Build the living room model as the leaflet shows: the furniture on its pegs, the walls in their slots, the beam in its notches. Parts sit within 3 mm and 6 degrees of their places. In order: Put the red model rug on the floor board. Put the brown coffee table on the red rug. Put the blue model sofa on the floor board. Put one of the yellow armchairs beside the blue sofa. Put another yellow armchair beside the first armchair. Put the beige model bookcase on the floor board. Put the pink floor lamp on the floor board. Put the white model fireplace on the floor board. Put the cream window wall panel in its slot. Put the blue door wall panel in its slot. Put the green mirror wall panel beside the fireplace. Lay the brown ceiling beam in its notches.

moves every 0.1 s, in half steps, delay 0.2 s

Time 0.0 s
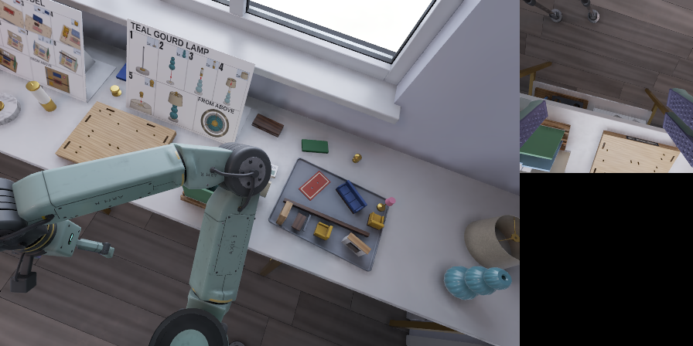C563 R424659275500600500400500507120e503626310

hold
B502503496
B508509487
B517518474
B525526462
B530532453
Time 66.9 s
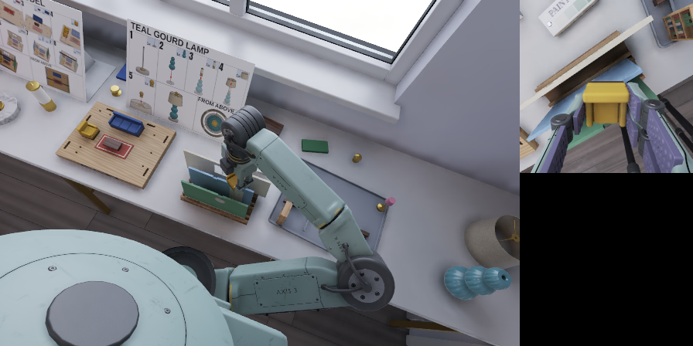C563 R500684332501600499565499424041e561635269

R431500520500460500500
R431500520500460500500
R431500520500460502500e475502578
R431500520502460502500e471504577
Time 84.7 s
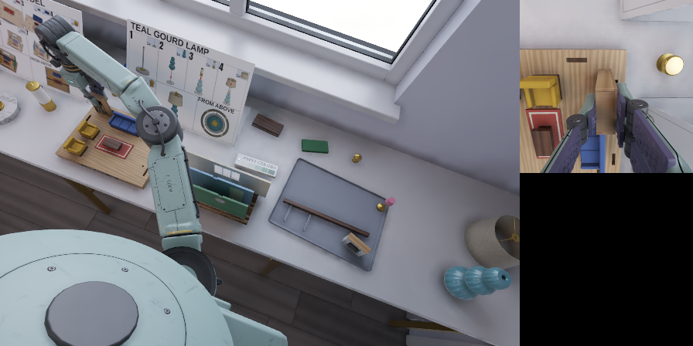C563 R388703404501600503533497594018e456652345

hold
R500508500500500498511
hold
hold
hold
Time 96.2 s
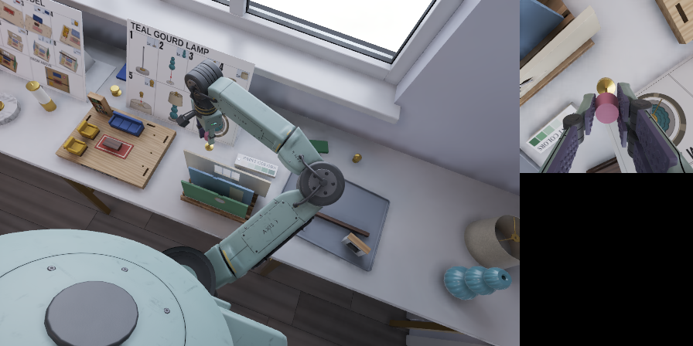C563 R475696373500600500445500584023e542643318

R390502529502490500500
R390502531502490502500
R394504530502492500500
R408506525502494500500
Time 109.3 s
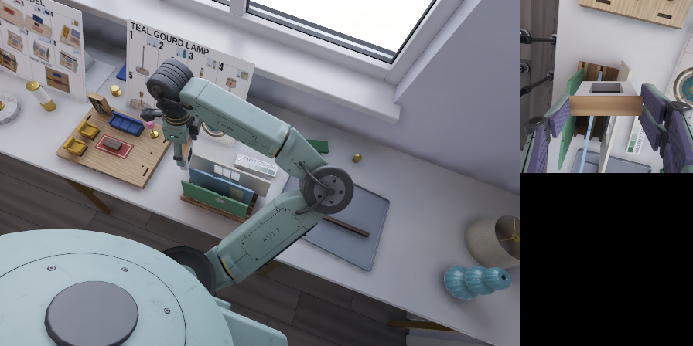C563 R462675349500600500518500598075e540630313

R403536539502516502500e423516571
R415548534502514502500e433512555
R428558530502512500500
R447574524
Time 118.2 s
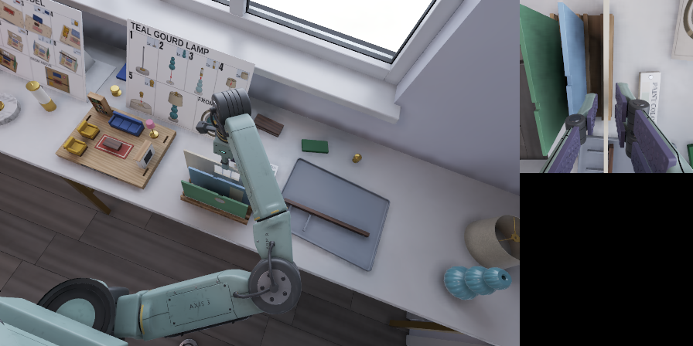C563 R496687345500600500533500594020e523645261

R500544500
R500522500
R500508498
hold
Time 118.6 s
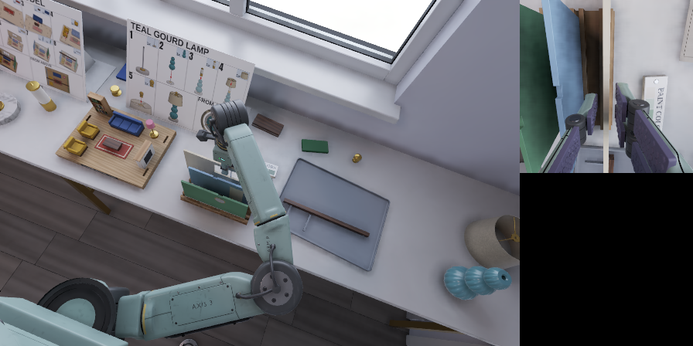C563 R496697345501600501533499594020e524649260

R500500500
R500500500500500500480
hold
R500500500
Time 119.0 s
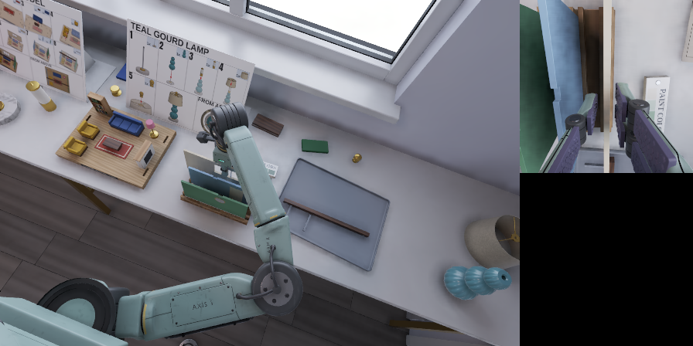C563 R496697345501600501533499594020e524649260

hold
hold
hold
hold
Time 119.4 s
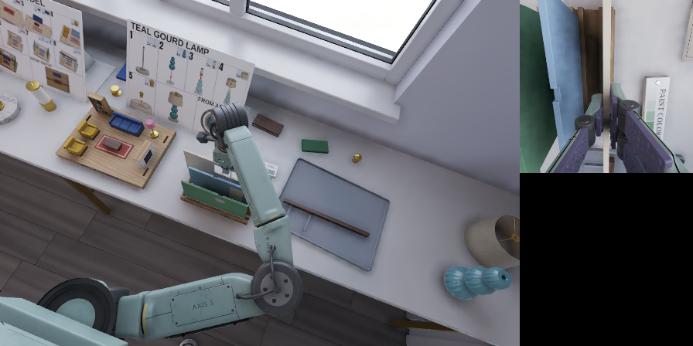C563 R496697345501600501533499594005e524649260

hold
hold
hold
R500482500
R500460500
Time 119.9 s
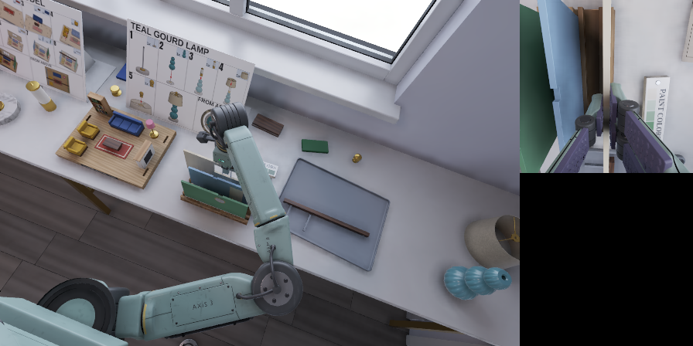C563 R496697345501600501533499594005e524649260

R496438502
R491428505
R480420516
R465418524
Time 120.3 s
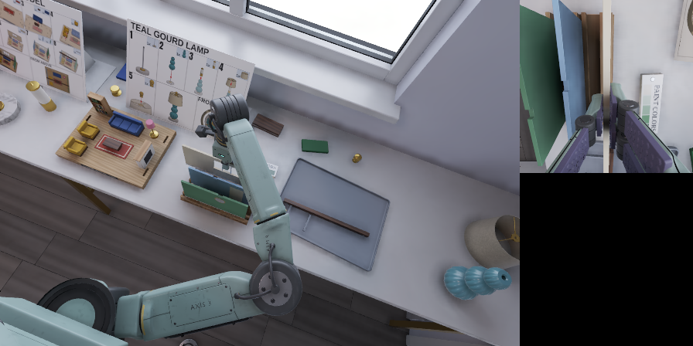C563 R496686346501600501533499594005e523644261

R448430534
R437442543
R423456551
R415466556
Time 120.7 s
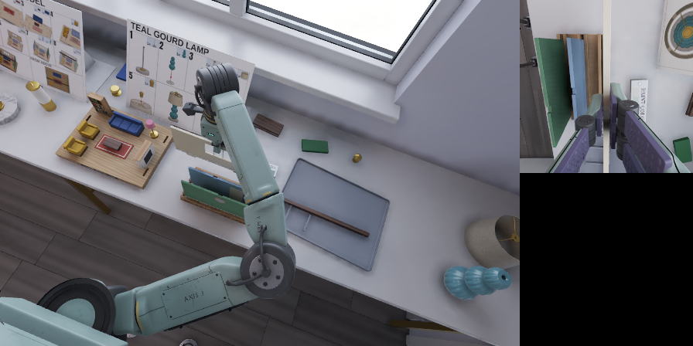C563 R486671352501600501533499594005e517635271

R410478560500500500500
R406486563
R404494563
R404496565
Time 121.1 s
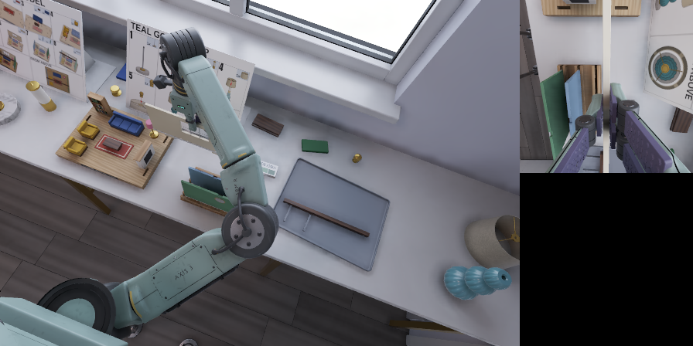C563 R468666364501600500533500594005e507630287

R404498565
R406500563
R404502563
R406502563
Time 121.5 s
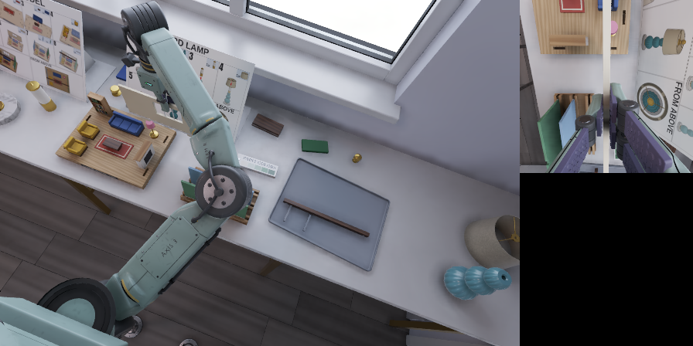C563 R448665378501600500533500594005e492629304

R404500565
R408500564
R412502560
R421504555
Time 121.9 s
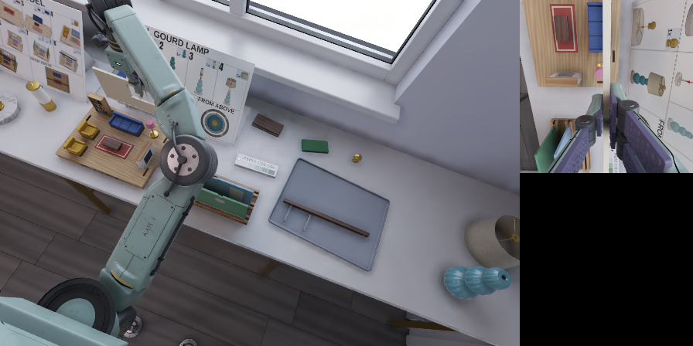C563 R428665391501600500533500594005e473630317

R439516543
R456534531
R476562519
R487580511
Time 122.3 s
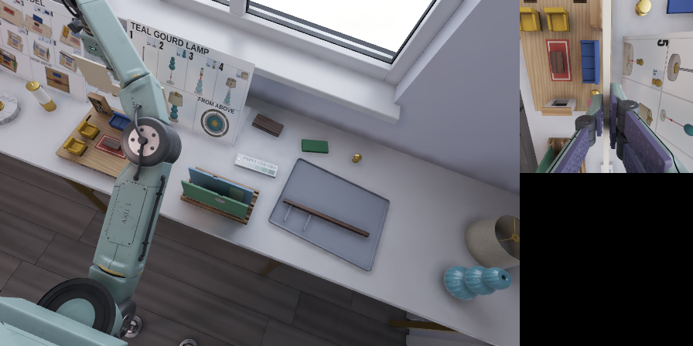C563 R415669400501600500533500594005e457633325

R492578499500500502500
R497566492
R499554492
R500546498
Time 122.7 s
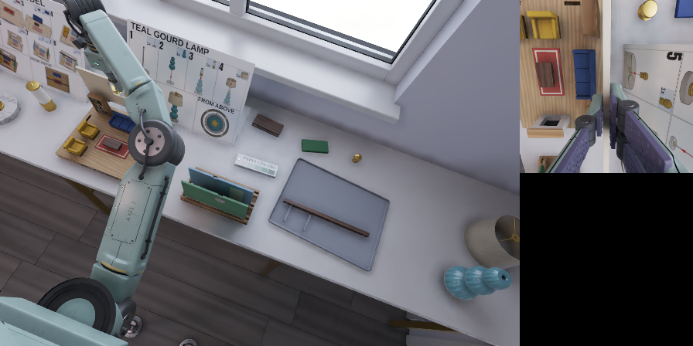C563 R412684400500600500533499594005e461640326

R500530500
R500518500
hold
hold
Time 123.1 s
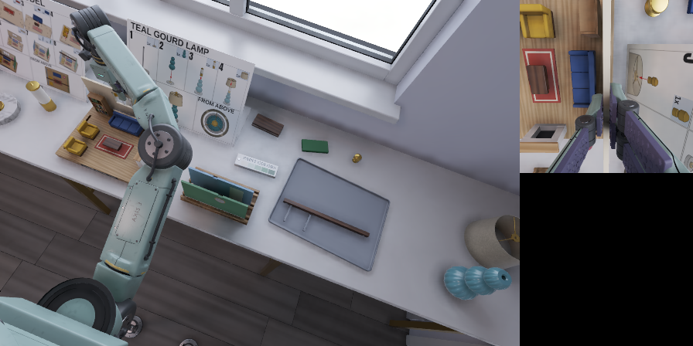C563 R412691400500600500533500594005e464643327

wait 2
R500500498
R502502496
R502506498
R502510500
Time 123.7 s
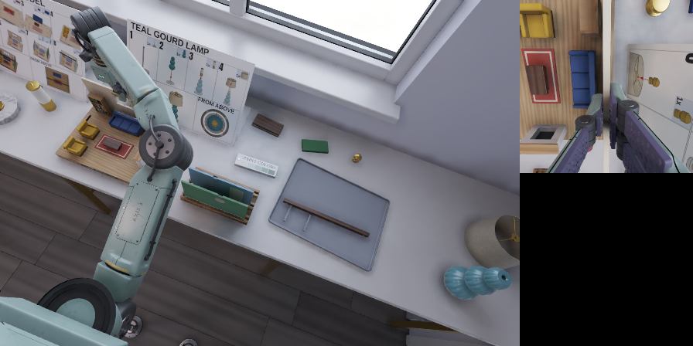C563 R413691400500600500533500594005e464643326

R500514500
R500514500
R500512500
R502510500
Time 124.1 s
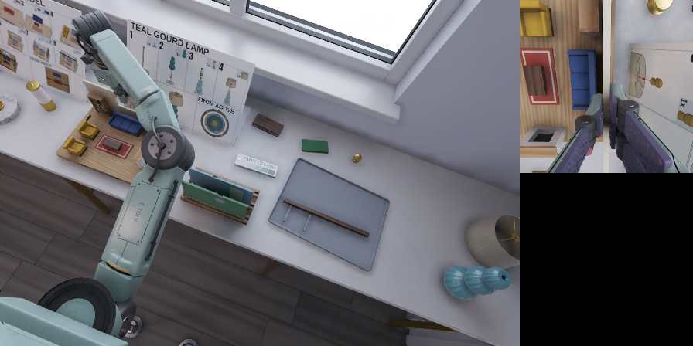C563 R413694400500600500533500594005e465644327

R502508500
hold
R500504500
hold
R500504500500500500510
R502504500500500500506
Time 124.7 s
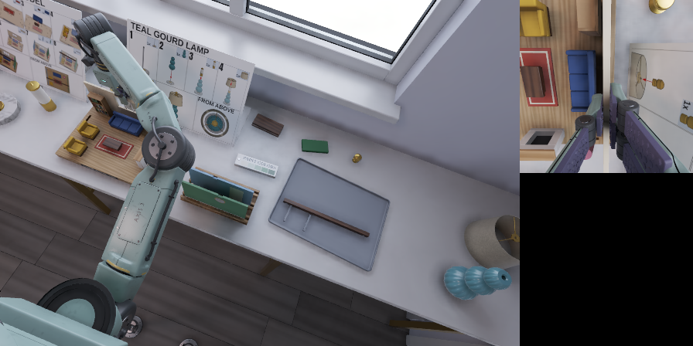C563 R413695400500600500533500594005e465645327

hold
hold
hold
hold
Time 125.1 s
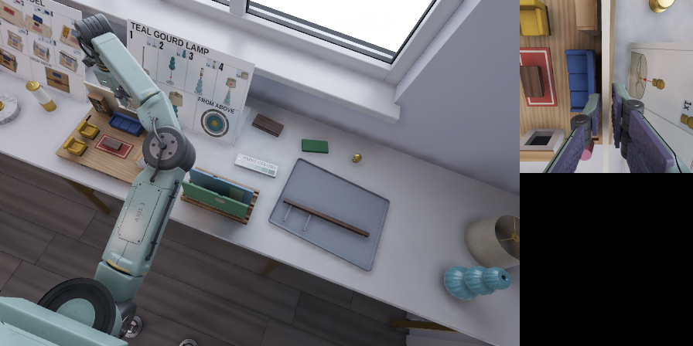C563 R413696400500600500533499594012e465645327

R500482500
R500464500
R498450498
R502452496500500500508
R520464482
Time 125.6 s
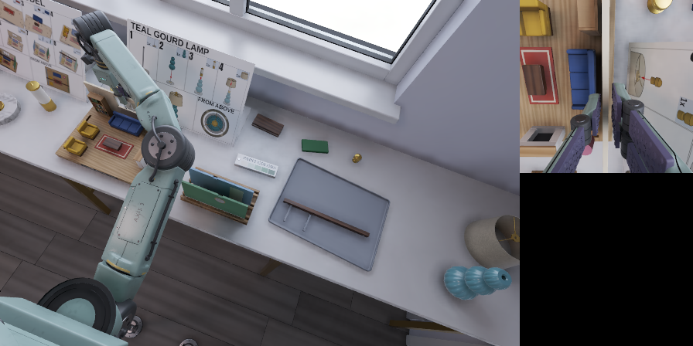C563 R413691400500600500533500594012e464642326

R542480467
R566488449
R580492435
R587494430
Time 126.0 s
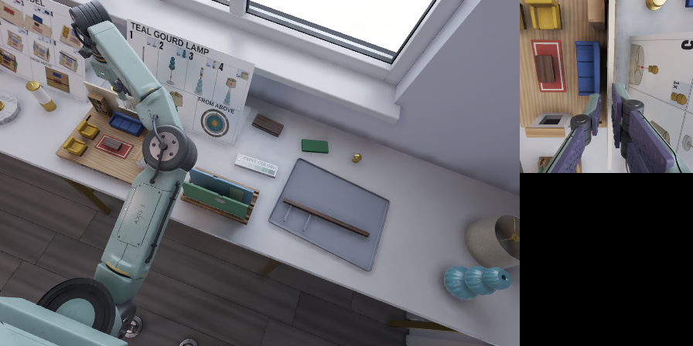C563 R419684395500600501533499594013e473638321

R587496428
R587498428
R591500426
R589500428
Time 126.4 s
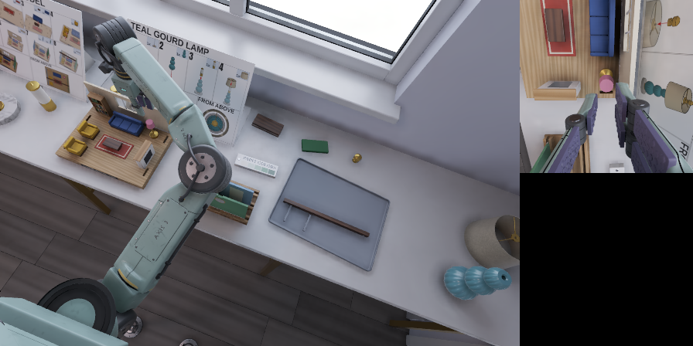C563 R436683380500600501533499594020e493636307

R587500430
R587500428
R589500426
R589500428
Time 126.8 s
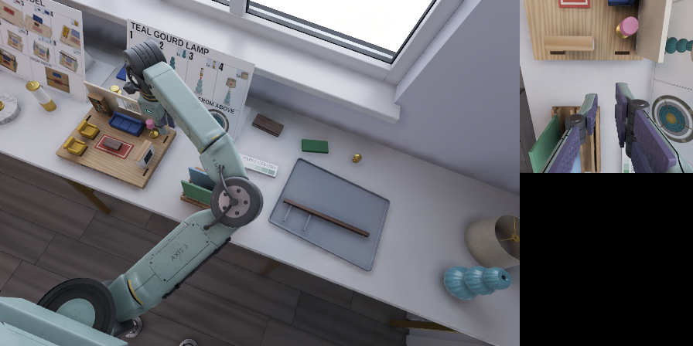C563 R455683366500600501533499594020e508637290

R589502428
R589502428
R589502428
R587504432
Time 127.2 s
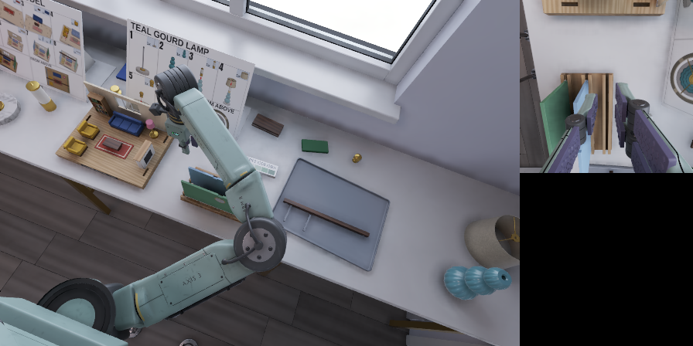C563 R473683350500600501533499594020e518639271

R578506439
R558510454
R536514472
R518510486
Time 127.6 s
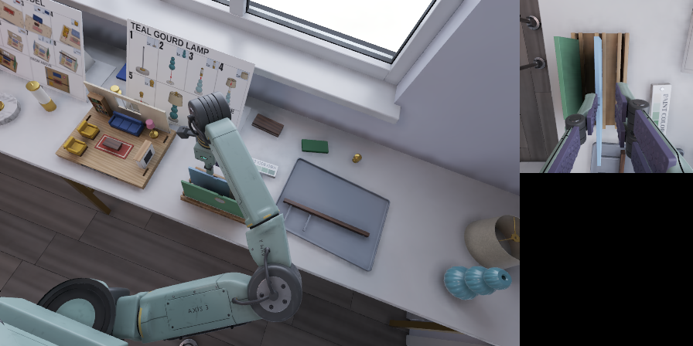C563 R490684337500600501533499594020e523643254

R505504495
hold
hold
R500510502
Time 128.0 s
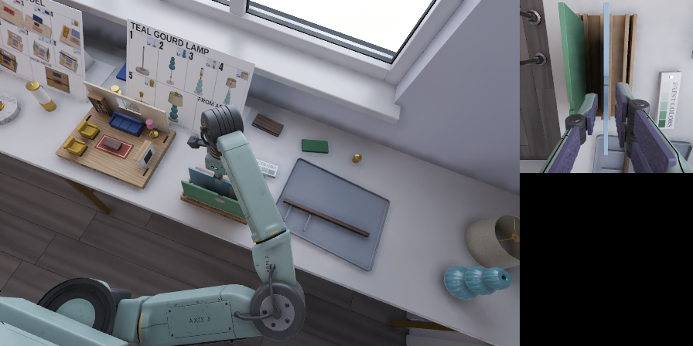C563 R493686334500600500533500594020e524644251

R500524502e502506500
R500546502e504514498
R500556500
R498544500
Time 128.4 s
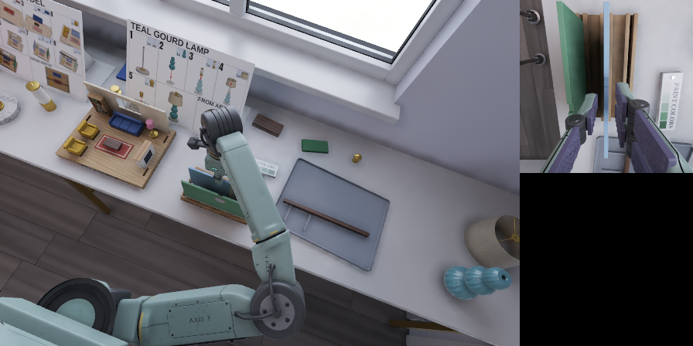C563 R493691334500600500533500594020e524645251

R500522500
hold
R500502500
hold
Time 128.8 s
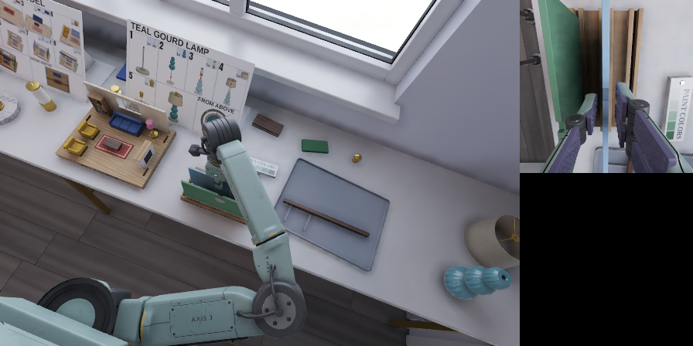C563 R493697334500600500533500594020e525648251

R500500500500500500480
hold
hold
hold
hold
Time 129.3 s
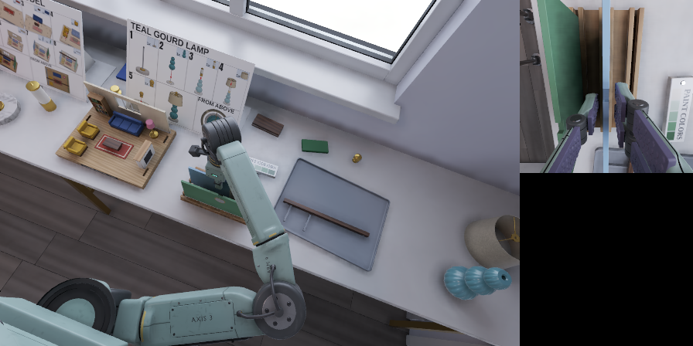C563 R493697334500600500533500594013e525648251

hold
hold
hold
hold
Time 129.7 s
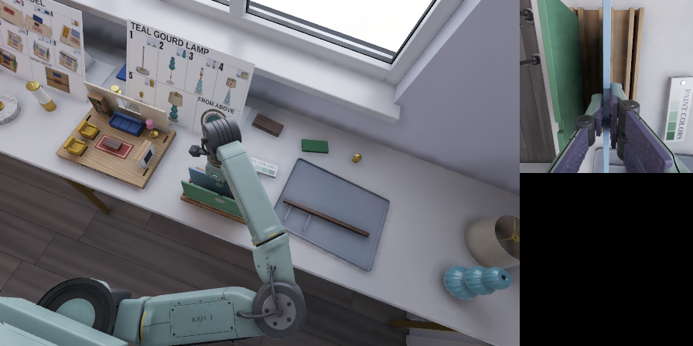C563 R493697334500600500533500594005e525648251

hold
R500482500
R500460500
R496434502
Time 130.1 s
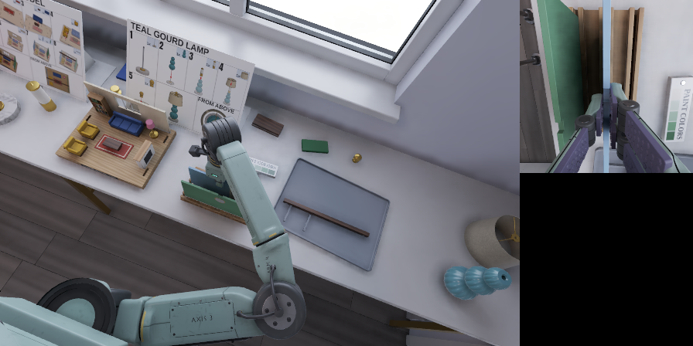C563 R493695334500600500533500594005e525648251

R492420503
R479412508500498500500
R468414514500496500500
R451420520498490500500
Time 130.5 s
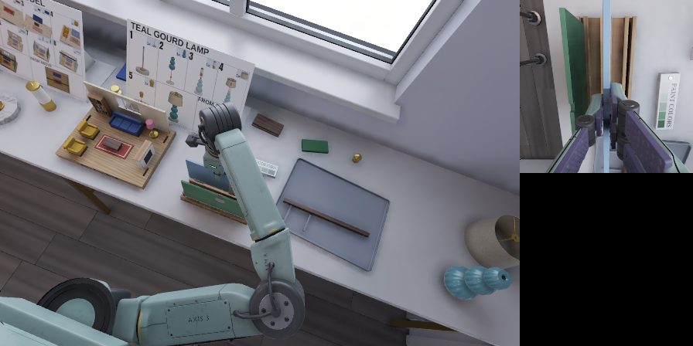C563 R491681335500600500533500594005e523640253

R441432525498484500500
R424444531500478500500
R415456534500472500500
R403468539500466500500
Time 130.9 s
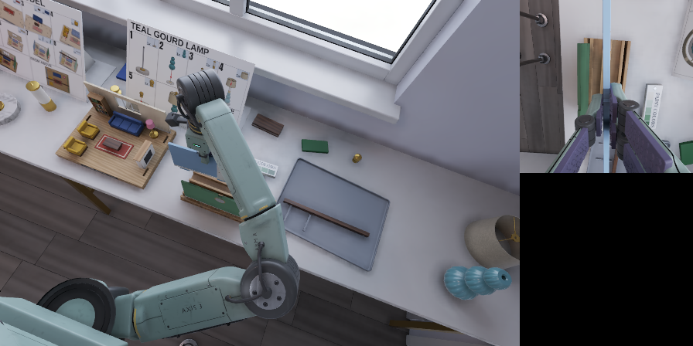C563 R479666340500600500523500597005e518632263

R401478541502462500500
R398488542502460502500
R405494539500460502500
R407498537500460500500
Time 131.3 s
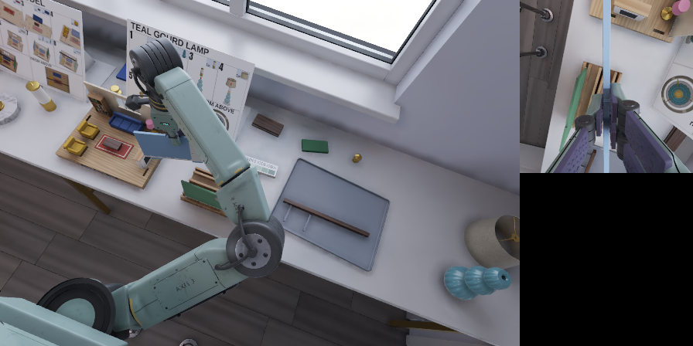C563 R459661348501600500497500600005e510628280

R411500536502462500500
R413500536502460502500
R415500536500460502500
R415502534500460500500
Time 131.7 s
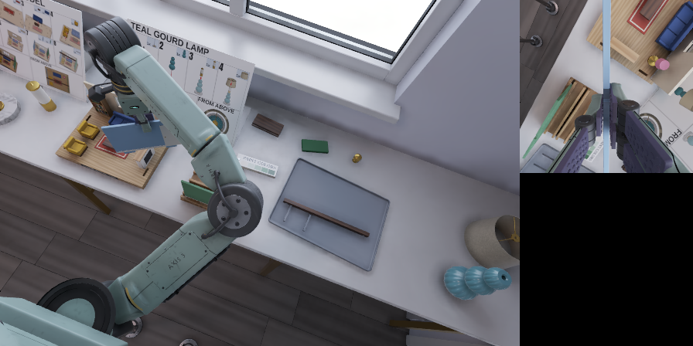C563 R438661357500600499465501594005e500628295

R413502534502462500500
R415500534502462500500
R413500536502460500500
R409500538502460500500
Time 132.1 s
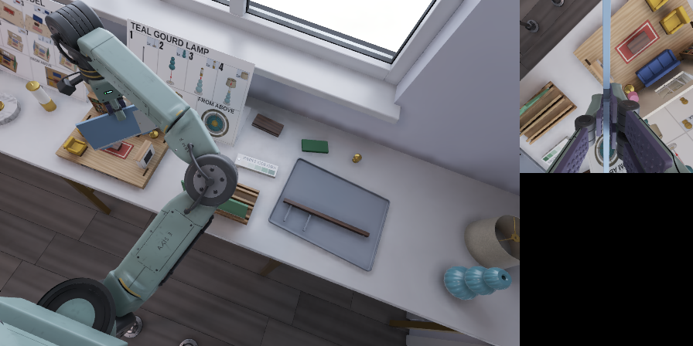C563 R422661363501600499444501583005e487629308

R407500539502460502500
R405500539502460502500
R403500541502460500500
R396500542502460500500
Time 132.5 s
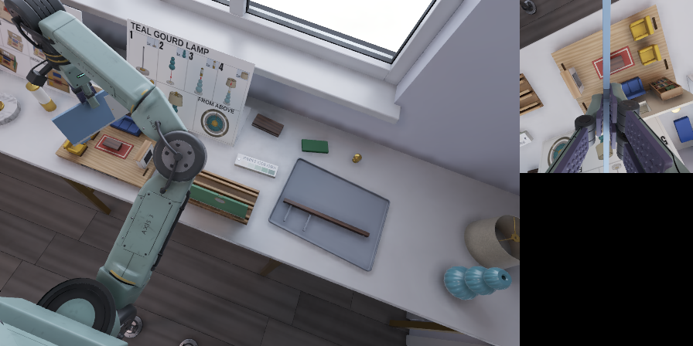C563 R400661372500600499420500560005e470631319

R394500544502464500500
R398500542502468500500
R411506536502476500500
R434528527502484500500
